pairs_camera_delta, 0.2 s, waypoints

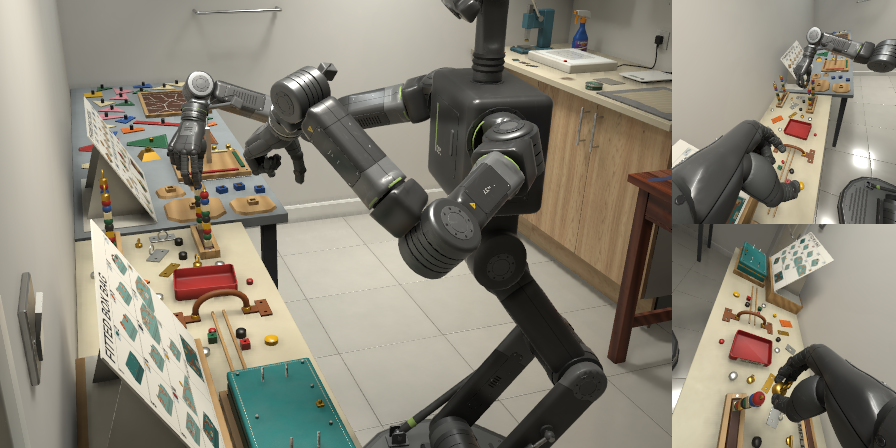R -336 -107 1764, -1 91 40, -16 40 -90, 13, tips 16 32 124, 24 59 126, 6 59 125, -10 43 56, -22 42 51. L -92 -89 1312, 22 71 67, 84 20 -50, 29, tips 15 -16 124, 15 -78 125, 6 -44 74, -10 -41 66, -22 -39 59. Base. Camera 826, 1 -91 -41

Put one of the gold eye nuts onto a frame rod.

R: position x=+9 y=+0 z=+8 rotation rx=-1.1 ry=+2.3 rz=+0.9 grip=-13 thumb thumb_x=+2 thumb_y=+14 thumb_z=-4 index index_x=-2 index_y=-10 index_z=-3 middle middle_x=+0 middle_y=-5 middle_z=-2 ring ring_x=+0 ring_y=+0 ring_z=+0 little little_x=+1 little_y=+0 little_z=+0 | L: grip=+1 thumb thumb_x=+0 thumb_y=+0 thumb_z=+0 index index_x=+0 index_y=+0 index_z=+0 middle middle_x=+0 middle_y=+0 middle_z=+0 ring ring_x=+0 ring_y=+0 ring_z=+0 little little_x=+0 little_y=+0 little_z=+0 | base forward=+0 left=+0 turn_left=+0.0
